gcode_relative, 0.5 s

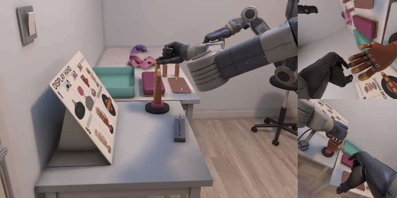R 399 -301 222, 19 5 -98, 95 25 20, 67, tips 15 -10 124, 15 101 125, 6 43 74, -10 40 67, -21 39 60. L 581 -133 224, 90 35 -27, -37 93 -6, 11, tips 15 -28 124, 15 -66 125, 6 -43 74, -10 -40 66, -21 -39 59. Base. Camera 273 883 494, 30 -87 -38, -94 -33 0

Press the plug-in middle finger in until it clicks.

T1 G91 G1 X1.5 Y-0.8 Z-0.9 A0.0 B0.0 C0.0 S32.3
T1 M100 (thumb) 0.2 18.8 0.0
T1 M100 (index) 0.0 -17.4 -0.2
T2 G91 G1 X-7.8 Y12.4 Z32.9 A-1.9 B2.0 C0.7 S7.5
T2 M100 (index) 0.2 1.1 -0.7
